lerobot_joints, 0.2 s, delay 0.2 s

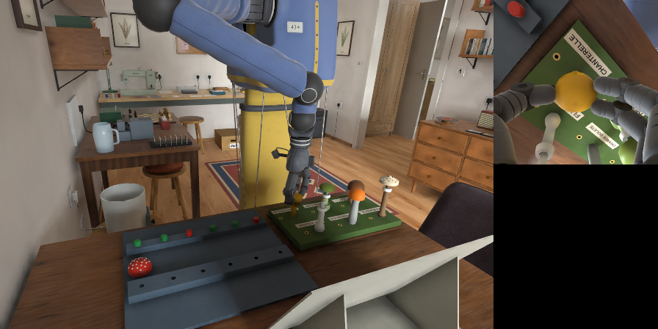R joints 83 46 -116 117 -64 -18 26, 573 -246 845, -1 1 -100, -67 74 1, 41, tips 0 -34 158, 15 30 160, -15 30 161. Torso joints 854. Base. Camera 1310 -721 1293, -86 35 -36, 37 93 3
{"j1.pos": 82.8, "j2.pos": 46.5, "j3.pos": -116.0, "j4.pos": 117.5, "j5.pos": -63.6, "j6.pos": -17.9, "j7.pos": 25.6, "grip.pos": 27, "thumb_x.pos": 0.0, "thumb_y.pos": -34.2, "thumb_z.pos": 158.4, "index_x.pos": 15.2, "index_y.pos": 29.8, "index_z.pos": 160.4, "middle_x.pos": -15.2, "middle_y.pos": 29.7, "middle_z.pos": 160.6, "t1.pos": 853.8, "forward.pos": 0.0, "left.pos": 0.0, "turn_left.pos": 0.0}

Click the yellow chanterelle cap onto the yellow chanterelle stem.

{"j1.pos": 81.7, "j2.pos": 47.6, "j3.pos": -115.4, "j4.pos": 116.1, "j5.pos": -61.4, "j6.pos": -15.7, "j7.pos": 22.6, "grip.pos": 18, "thumb_x.pos": 0.0, "thumb_y.pos": -28.1, "thumb_z.pos": 156.3, "index_x.pos": 15.2, "index_y.pos": 23.9, "index_z.pos": 158.4, "middle_x.pos": -15.2, "middle_y.pos": 23.7, "middle_z.pos": 158.6, "t1.pos": 853.8, "forward.pos": 0.0, "left.pos": -0.2, "turn_left.pos": 0.0}
